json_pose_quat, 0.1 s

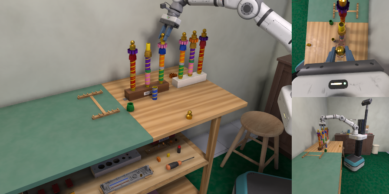R 799 -168 1104, 29 40 -87, 81 -59 0, 29. Base. Camera 498 1214 1547, 24 -83 -50, -96 -28 1
{"arm": {"position": [0.799, -0.168, 1.104], "rotation": [0.116, -0.860, -0.439, -0.231], "gripper": 0.029}, "base": [0.000, 0.000, 0.000]}

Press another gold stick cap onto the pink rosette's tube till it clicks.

{"arm": {"position": [0.799, -0.168, 1.103], "gripper": 0.021}}
